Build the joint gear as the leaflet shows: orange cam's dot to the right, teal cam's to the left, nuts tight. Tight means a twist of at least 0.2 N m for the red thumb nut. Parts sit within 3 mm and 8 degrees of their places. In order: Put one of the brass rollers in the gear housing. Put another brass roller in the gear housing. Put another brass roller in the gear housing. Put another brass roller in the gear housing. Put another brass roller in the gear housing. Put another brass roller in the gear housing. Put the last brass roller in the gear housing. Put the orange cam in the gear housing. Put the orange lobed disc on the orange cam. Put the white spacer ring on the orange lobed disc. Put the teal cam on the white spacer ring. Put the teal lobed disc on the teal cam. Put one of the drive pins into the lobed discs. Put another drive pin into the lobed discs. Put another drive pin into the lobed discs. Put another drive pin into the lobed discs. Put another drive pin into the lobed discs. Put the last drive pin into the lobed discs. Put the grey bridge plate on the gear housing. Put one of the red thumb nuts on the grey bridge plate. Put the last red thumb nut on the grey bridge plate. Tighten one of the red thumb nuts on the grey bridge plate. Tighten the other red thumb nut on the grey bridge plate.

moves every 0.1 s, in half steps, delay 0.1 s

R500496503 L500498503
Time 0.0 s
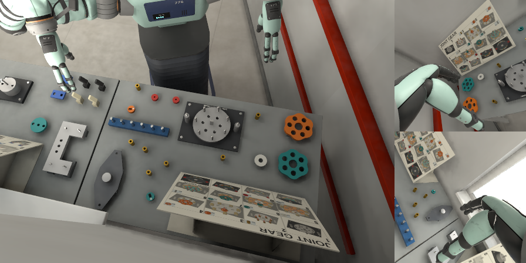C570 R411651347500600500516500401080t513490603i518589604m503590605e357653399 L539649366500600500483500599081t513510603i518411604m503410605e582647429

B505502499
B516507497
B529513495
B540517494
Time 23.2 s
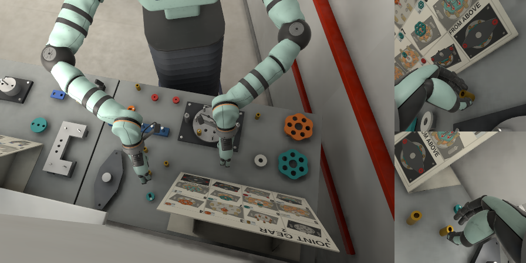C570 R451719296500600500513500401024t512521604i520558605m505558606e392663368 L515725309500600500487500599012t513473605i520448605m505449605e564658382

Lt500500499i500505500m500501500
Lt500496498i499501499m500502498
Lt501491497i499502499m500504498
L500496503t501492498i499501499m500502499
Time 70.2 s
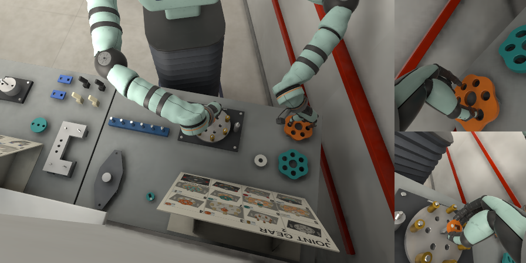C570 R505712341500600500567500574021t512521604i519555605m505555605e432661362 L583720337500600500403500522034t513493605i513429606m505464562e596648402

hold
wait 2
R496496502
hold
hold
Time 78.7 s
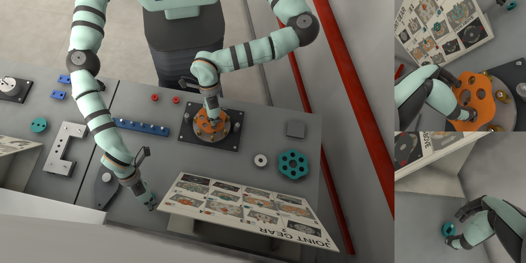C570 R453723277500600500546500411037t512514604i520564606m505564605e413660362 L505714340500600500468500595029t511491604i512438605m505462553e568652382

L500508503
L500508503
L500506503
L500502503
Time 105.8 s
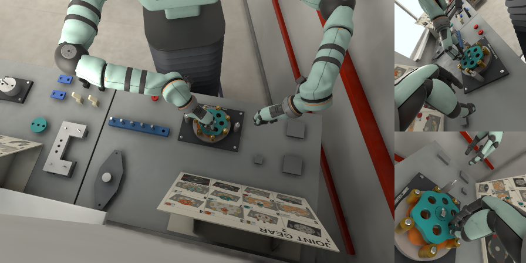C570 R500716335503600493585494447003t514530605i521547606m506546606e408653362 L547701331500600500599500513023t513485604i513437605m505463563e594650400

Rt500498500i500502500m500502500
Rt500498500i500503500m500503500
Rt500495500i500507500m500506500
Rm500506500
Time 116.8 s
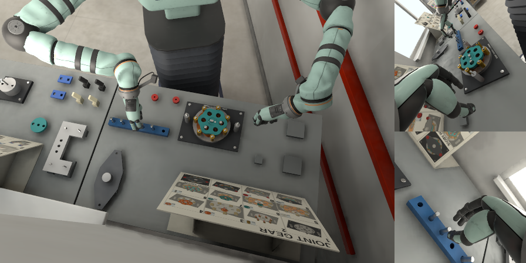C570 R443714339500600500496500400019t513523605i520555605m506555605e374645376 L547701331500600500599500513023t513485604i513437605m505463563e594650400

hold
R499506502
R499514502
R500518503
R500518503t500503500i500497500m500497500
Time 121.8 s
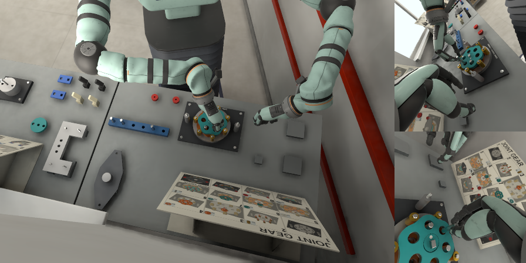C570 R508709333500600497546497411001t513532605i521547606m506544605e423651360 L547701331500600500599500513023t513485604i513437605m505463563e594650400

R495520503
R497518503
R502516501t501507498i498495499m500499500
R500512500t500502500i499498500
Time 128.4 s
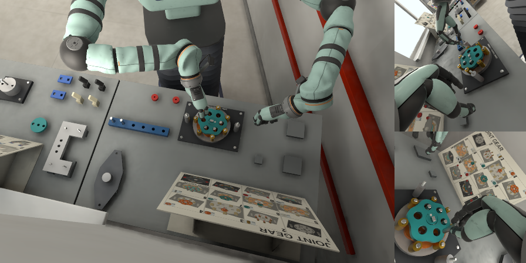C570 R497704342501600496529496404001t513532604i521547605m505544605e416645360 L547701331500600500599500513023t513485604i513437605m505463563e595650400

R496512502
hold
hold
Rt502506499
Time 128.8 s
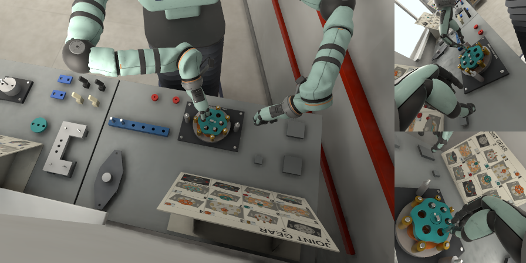C570 R498707342501600496531496405001t513532604i521547605m505544605e416648360 L547701331500600500599500513023t513485604i513437605m505463563e595650400

hold
R499502504
R499508504500502497500
R496512505t501504498i498496499m500499500
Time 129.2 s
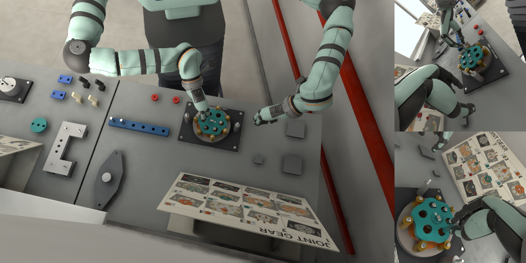C570 R498708343501600496531496405001t514532605i521547605m505544605e417649360 L547701331500600500599500513023t513485604i513437605m505463563e595650400

R495514503
R495518503
R496520502m501500500
R499518502
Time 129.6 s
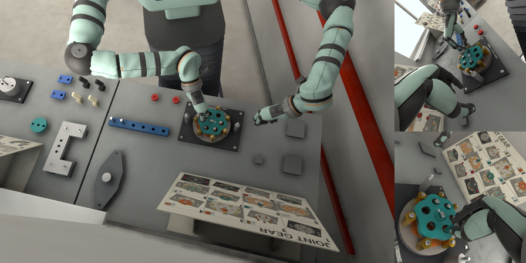C570 R497712343502600496530495405002t514531604i520548606m505544605e416651360 L547701331500600500599500513023t513485604i513437605m505463563e595650400

R499516502t500504499i500497499m500501500
R499512502t500501500i500499500m499500500
R499506502t500499500i500501500
R499502502t500499500i499501500m500501500
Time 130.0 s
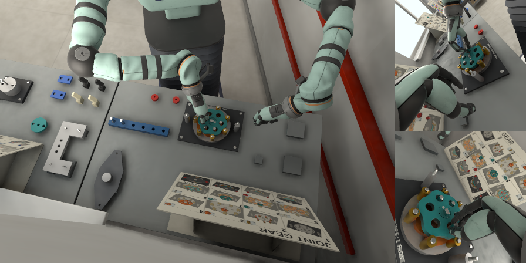C570 R497716343502600496530495405003t514531604i520548606m505544605e416655360 L547701331500600500599500513023t513485604i513437605m505463563e595650400

Rt500498500i499502500m500502500
Rt500497500i500502500m500503500
Rt500494500i500505500m500508500
Rt499495500m500509500
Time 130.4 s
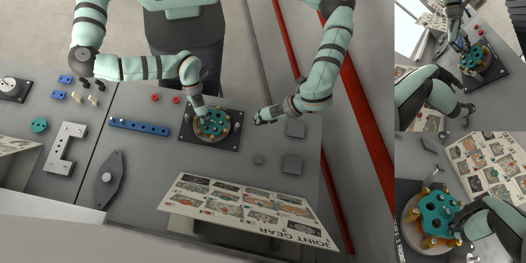C570 R498716343502600496530495405008t514528604i520551606m505547605e417655361 L547701331500600500599500513023t513485604i513437605m505463563e595650400

Rt499497500
hold
R497490503
R496480502
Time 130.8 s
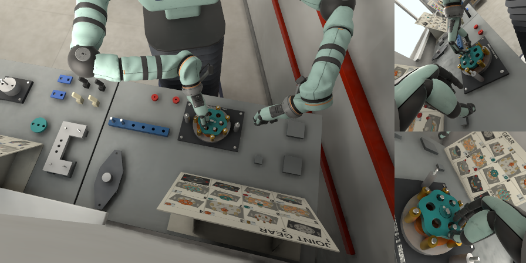C570 R497716343502600496530495405018t513524604i520555606m505555605e417655361 L547701331500600500599500513023t513485604i513437605m505463563e595650400

R483468502
R462456502502500501500
R436456502e441460506
R413468501
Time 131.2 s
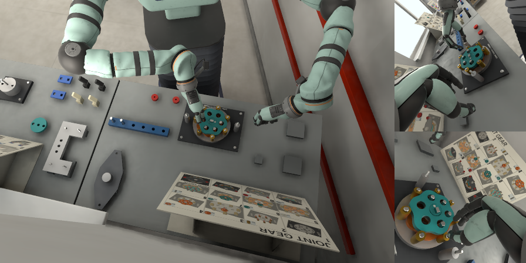C570 R492709343502600496530496405018t513524604i520555606m505555605e412651360 L547701331500600500599500513023t513485604i513437605m505463563e595650400

R401480501502500501500
R398492501
R397498503503500503500
R397500503
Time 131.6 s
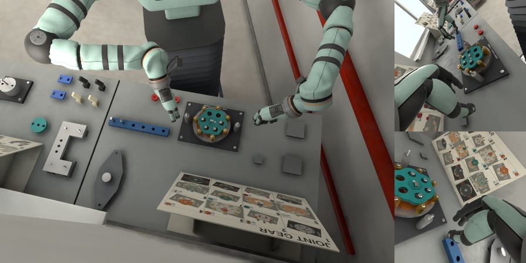C570 R470705343502600497530496405018t513524604i520555606m505555605e392645366 L547701331500600500599500513023t513485604i513437605m505463563e595650400

R398502501
R398504501502500501500
R397508503e426474568
R398510501504500501500
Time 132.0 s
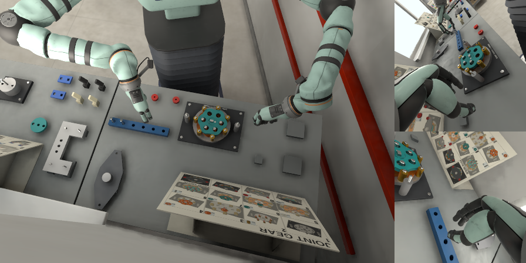C570 R451706343501600498531498405018t513524604i520555606m505555605e372642379 L547701331500600500599500513023t513485604i513437605m505463563e595650400

R406512501
R418520502
R438522503
R465520502
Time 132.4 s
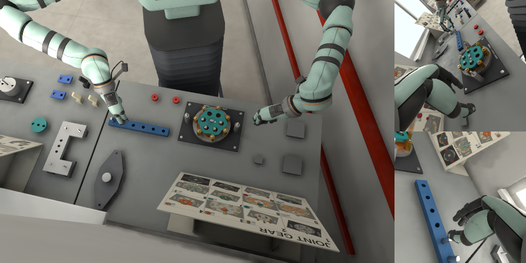C570 R428711343501600500531499405018t513524604i520555606m505555605e359637394 L547701331500600500599500513023t513485604i513437605m505463563e594650400

R486514501502500501500
hold
R500500503
R500498503
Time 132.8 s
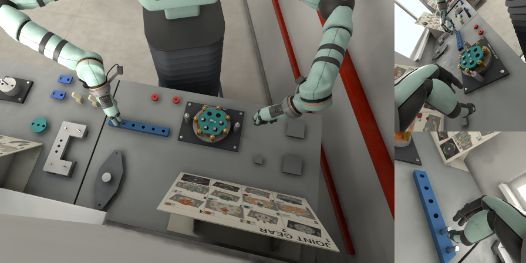C570 R425714343500600500531500405018t513524604i520555606m505555605e357637396 L547701331500600500599500513023t513485604i513437605m505463563e594650400

hold
R502500501
R502510501
R502518501
R500520503
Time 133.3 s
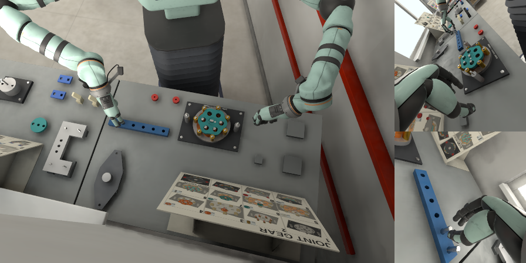C570 R425715343500600500531500405018t513524604i520555606m505555605e358638396 L547701331500600500599500513023t513485604i513437605m505463563e594650400

R500514503499500502500t500505500i500493499m500496500
R500508503
Rt500505500i500494499m500496500 L500496503
Rt500504500i500495500m500496500
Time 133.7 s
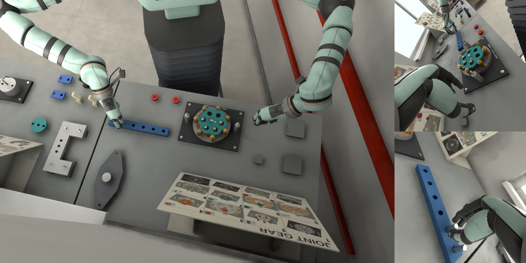C570 R425719343500600500531500405011t513527604i520550605m505552605e358641395 L547701331500600500599500513023t513485604i513437605m505463563e594650400

Rt500504500m500496500
Rt500505500i500495500m500496500
Rt499500500
Rt500504498i500498499m500499499
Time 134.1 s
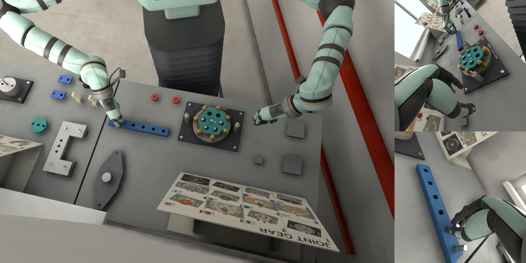C570 R425719343500600500531500405004t513531605i520545606m505548605e358641395 L547701331500600500599500513023t513485604i513437605m505463563e594650400

Rt501508497i499498498m500498498
R499492502i499499499
R500480503i499498499m500496498
R503472503
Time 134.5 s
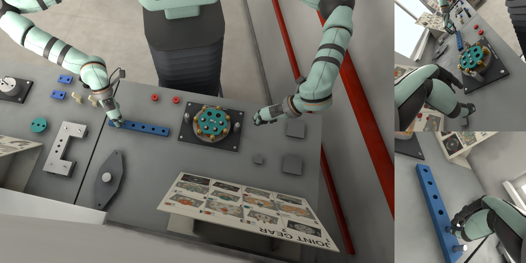C570 R425719343500600500531500405002t513532604i520544605m505549605e358641395 L547701331500600500599500513023t513485604i513437605m505463563e594650400

R503470503500498500500
R516466503500494500500t500506498
R537460505498488499500
R562460507498482499500
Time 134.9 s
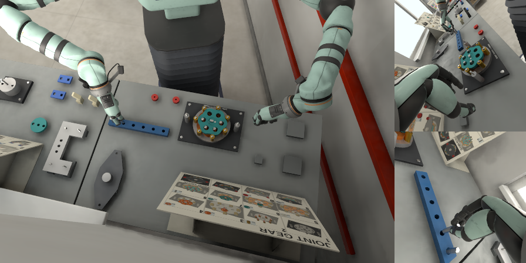C570 R426712343500600500533500405001t513532604i520544605m505549605e358638396 L547701331500600500599500513023t513485604i513437605m505463563e594650400

R583464506500478500500e536496450
R596468506500476500500
R599474509498478499500
R600478510498480499500
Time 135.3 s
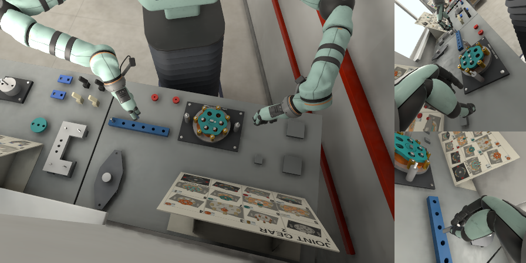C570 R443705344500600499547499412001t513532604i520544605m505549605e365637386 L547701331500600500599500513023t513485604i513437605m505463563e594650400

R600478510498478499500
R600478510498478499500
R599480509498480499500
R599482509497480497500e579500454
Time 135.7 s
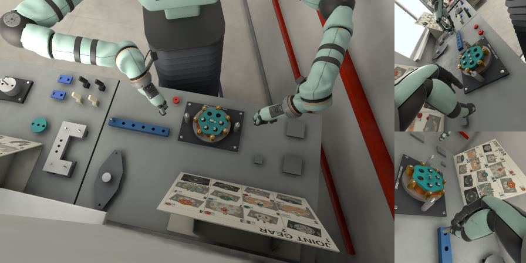C570 R466701346500600498561499421001t513532604i520544605m505549605e379639373 L547701331500600500599500513023t513485604i513437605m505463563e594650400

R600484507498478496500
R599492509500476497500
R596500509498474499500
R582514508497476497500
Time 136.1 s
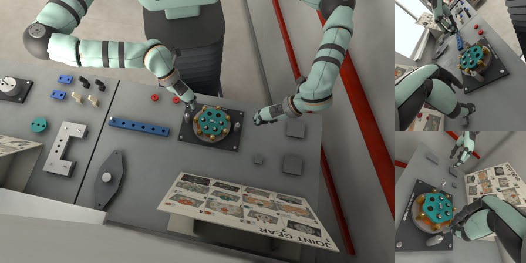C570 R489698347501600498574498432001t513532604i520544605m505549605e397639364 L547701331500600500599500513023t513485604i513437605m505463563e594650400

R559530504498478496500
R532534503498484496500
R510528503500492497500
R499516502498496499500
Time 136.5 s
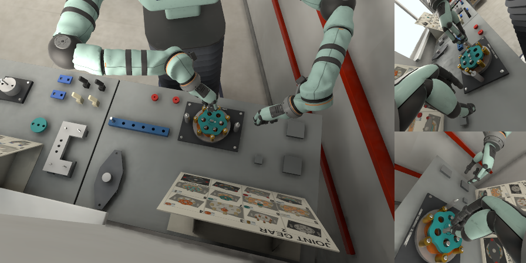C570 R503704348503600498584496445001t513532604i520544605m505549605e409645361 L547701331500600500599500513023t513485604i513437605m505463563e594650400

hold
hold
hold
R499498504497500500500
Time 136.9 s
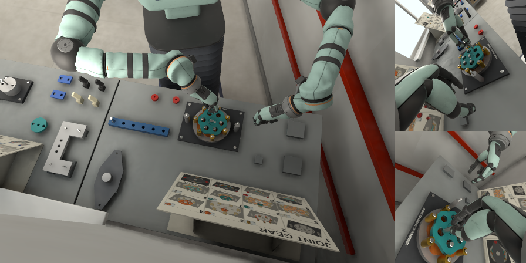C570 R503707348503600497585496447001t513532604i520544605m505549605e409647361 L547701331500600500599500513023t513485604i513437605m505463563e594650400

R501500506495500503500
R501500506495500503500
R499500507493500502500
R498504506
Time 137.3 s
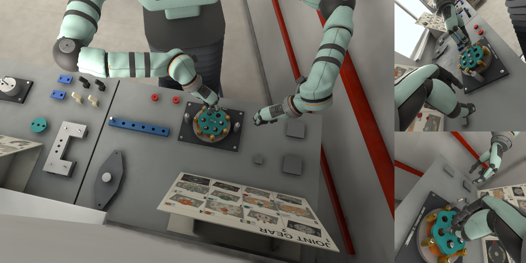C570 R504707348501600494585495447001t513532604i520544605m505549605e410648361 L547701331500600500599500513023t513485604i513437605m505463563e594650400

R497506503499500502500
R497510500
R496514502
R495518503
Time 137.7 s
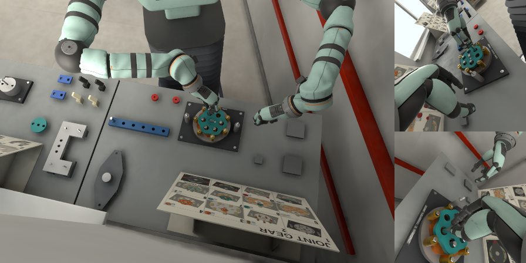C570 R503710349501600492585495447001t513532604i520544605m505549605e411649361 L547701331500600500599500513023t513485604i513437605m505463563e594650400

R495520503
R499518502
R500516503t500504499i500499500
R500512503t500501500m500499500
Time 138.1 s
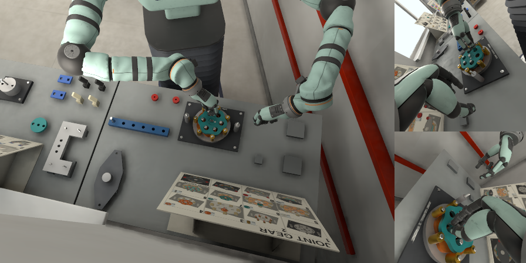C570 R503714349501600492585496447001t513532604i520544605m505549605e411653361 L547701331500600500599500513023t513485604i513437605m505463563e594650400

R499506502t500499500i500501500m500501500
Rt500499500m500502500
Rt500498500i500503500m500502500
Rt500498500i500503500m500502500
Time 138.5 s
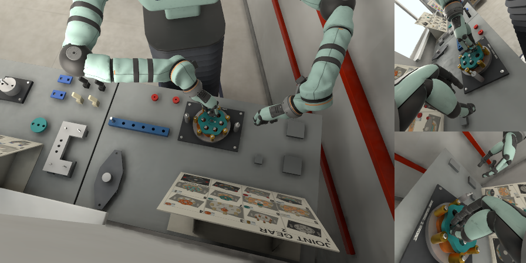C570 R503716349501600492585495447005t513531604i520545605m505551605e411654361 L547701331500600500599500513023t513485604i513437605m505463563e594650400

Rt500495500i500508500m500505500
Rt500495500m500503500
Rt500496500i500506500m500502500
hold
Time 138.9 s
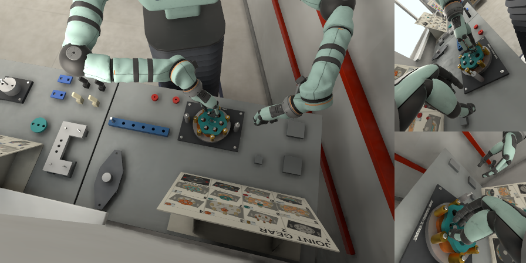C570 R503716349501600492585495447015t513526604i520553605m505554605e411654361 L547701331500600500599500513023t513485604i513437605m505463563e594650400

R499494502
R497486500500502500500t500499500
R489474501500506500500
R470462501500512500500
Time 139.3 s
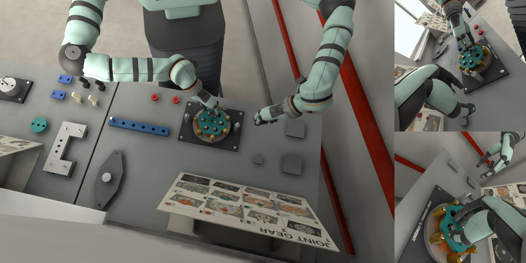C570 R503714349500600492584496446017t513525604i520555605m505555605e411654361 L547701331500600500599500513023t513485604i513437605m505463563e594650400

R446458502503518500500
R419466501503522500500e435466513
R402476497503524500500
R392486496503522500500
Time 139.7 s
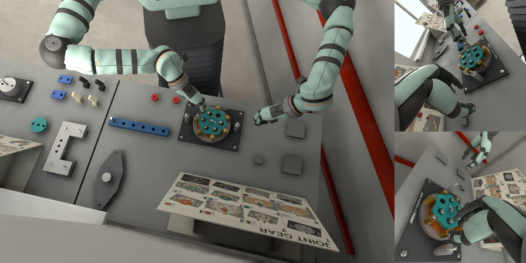C570 R489707348500600493575496434018t513524604i520555605m505555605e401647363 L547701331500600500599500513023t513485604i513437605m505463563e594650400

R392494496503522500500
R392500496504522501500
R392502499504520501500
R392500499502520501500
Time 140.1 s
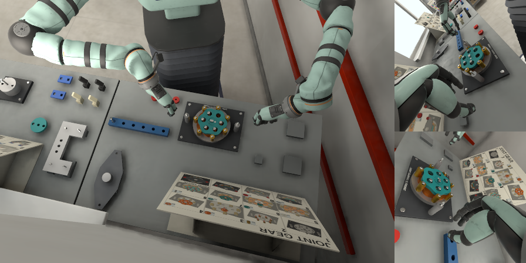C570 R468706347500600495565497424018t513524604i520555605m505555605e381644372 L547701331500600500599500513023t513485604i513437605m505463563e594650400

R392500496502520501500
R392502496504522501500e437472567
R393504498504522501500e448468566
R396506497503522500500
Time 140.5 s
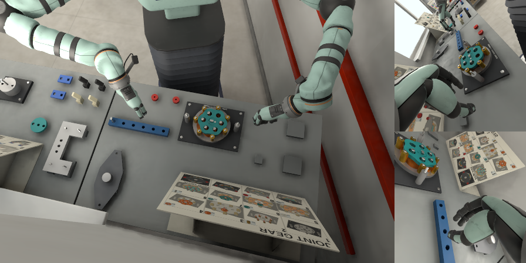C570 R441707346500600498550498413018t513524604i520555605m505555605e364639387 L547701331500600500599500513023t513485604i513437605m505463563e594650400

R399510497503522500500
R408516499503520500500
R425522500500518500500
R454522499500514500500
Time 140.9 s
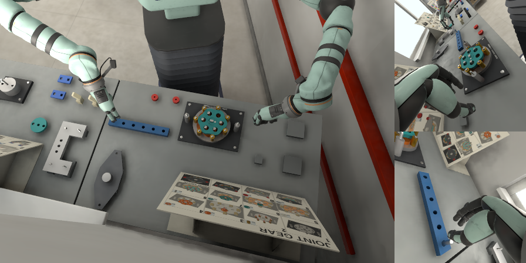C570 R420710345500600500536500407018t513524604i520555605m505555605e355634402 L547701331500600500599500513023t513485604i513437605m505463563e594650400

R480518499502508501500
R496508502502504501500
R500500503
hold
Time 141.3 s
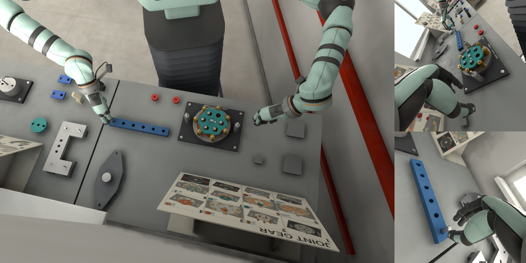C570 R415714345500600500530500405018t513524604i520555605m505555605e354634404 L547701331500600500599500513023t513485604i513437605m505463563e594650400

hold
R502506501
R503514500
R500518500
R500518503t500502500i500498500m500497500
